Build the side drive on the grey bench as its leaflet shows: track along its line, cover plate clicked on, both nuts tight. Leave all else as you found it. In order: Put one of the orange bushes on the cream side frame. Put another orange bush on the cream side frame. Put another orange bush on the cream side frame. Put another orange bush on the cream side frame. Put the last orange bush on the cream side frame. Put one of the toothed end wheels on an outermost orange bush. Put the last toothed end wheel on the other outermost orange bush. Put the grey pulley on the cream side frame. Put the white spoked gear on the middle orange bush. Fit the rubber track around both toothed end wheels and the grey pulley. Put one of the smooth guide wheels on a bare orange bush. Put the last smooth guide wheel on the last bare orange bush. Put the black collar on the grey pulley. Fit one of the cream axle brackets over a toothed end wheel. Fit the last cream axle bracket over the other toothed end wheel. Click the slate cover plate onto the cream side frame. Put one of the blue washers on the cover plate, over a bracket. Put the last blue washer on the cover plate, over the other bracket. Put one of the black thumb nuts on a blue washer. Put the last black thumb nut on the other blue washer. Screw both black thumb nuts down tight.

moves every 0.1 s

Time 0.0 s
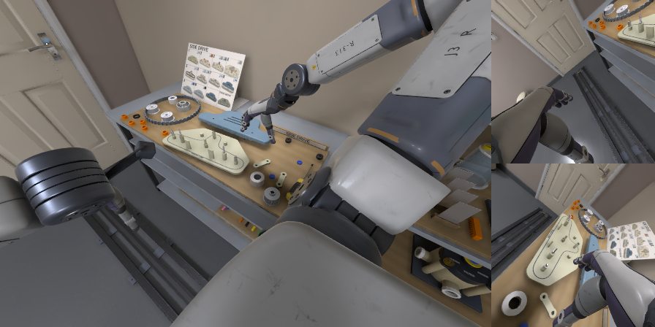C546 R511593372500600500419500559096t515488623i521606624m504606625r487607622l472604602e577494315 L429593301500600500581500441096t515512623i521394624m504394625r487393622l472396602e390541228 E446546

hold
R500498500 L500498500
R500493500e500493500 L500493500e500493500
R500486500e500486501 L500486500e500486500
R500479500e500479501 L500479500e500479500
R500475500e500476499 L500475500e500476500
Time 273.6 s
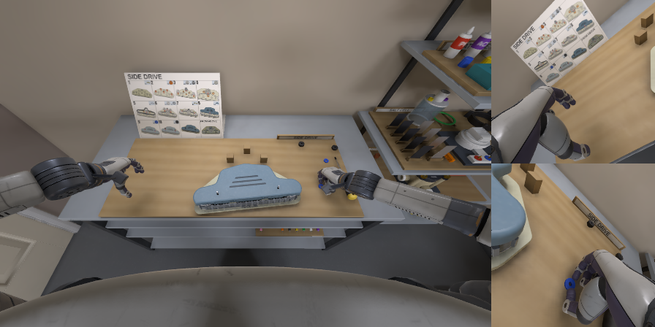C555 R580667339500600500483500599007t518530607i518561608m506543574r490540566l479539559e634580260 L408632324500600500499500400077t515499624i523408626m506407625r490460566l478461560e359553239 E500554

hold
R500502500t500504498i501494498m500500497r500500497l501500497
Rm500500497r500500497l501500497
Rm500500497
R500501500m500500497r500500497l500500498
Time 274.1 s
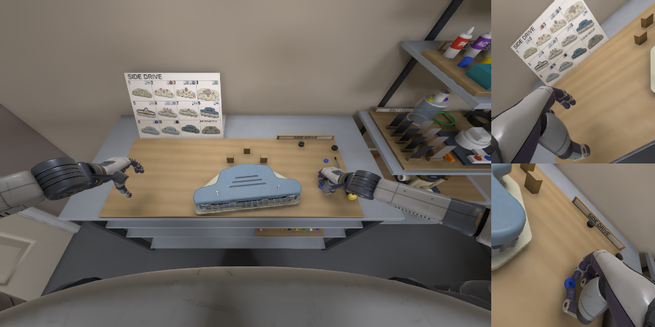C555 R580667339500600500483500599007t518530607i518561608m506543569r490540561l479539555e634580260 L408632324500600500499500400077t515499624i523408626m506407625r490460566l478461560e359553239 E500554

Rm500500497r500500497l500500498
hold
Rm500500497r500501497l500501498
hold
hold
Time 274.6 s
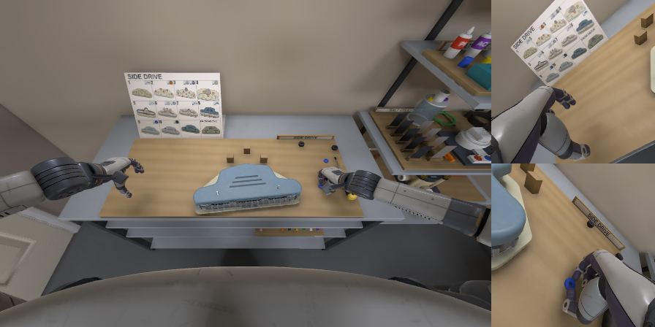C555 R580667339500600500483500599007t518530607i518561608m506543564r490541557l479540552e634580260 L408632324500600500499500400077t515499624i523408626m506407625r490460566l478461560e359553239 E500554

Rm500501498r499501499l500501499
R500499500
R500496500
R500491500t500504497m500501500r500502499l500501499
R500484501
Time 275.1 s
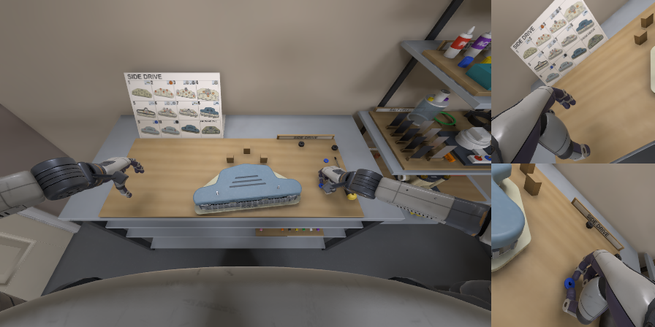C555 R580665338500600500483500599007t518531607i518561609m506545563r490542556l478542551e634579259 L408632324500600500499500400077t515499624i523408626m506407625r490460566l478461560e359553239 E500554

R500476500
R499464500
R494456499500499500500
R480456497499497500500
R464464495499496500500
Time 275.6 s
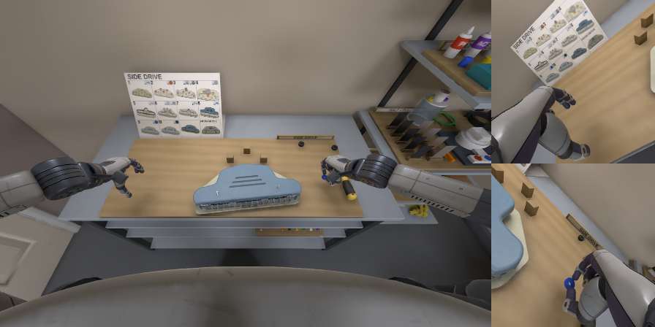C555 R575646338500600500481500598007t518531607i518561609m506545563r490543556l478542551e636572258 L408631324500600500499500400077t515499624i523408626m506407625r490460566l478461560e359553239 E500554

R452477493500496500500
R445488492500495500500
R443495491500495500500e482522529
R442498491500495500500
R443499491500495500500
